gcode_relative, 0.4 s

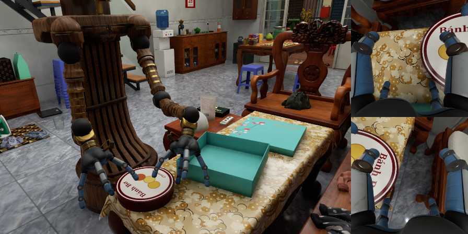R 699 -463 99, 69 -7 -72, -33 -92 -22, 195, tips 0 -110 179, 109 0 179, 0 109 179, -109 0 179. L 858 -225 99, 32 -61 -73, -73 -65 22, 195, tips 0 110 179, 110 0 179, 0 -110 179, -110 0 179. Camera 1457 -853 714, -65 66 -37, 72 69 -4

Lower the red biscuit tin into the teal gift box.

T1 G91 G1 X8.4 Y12.1 Z-6.1
T2 G91 G1 X-8.5 Y-12.3 Z-6.7
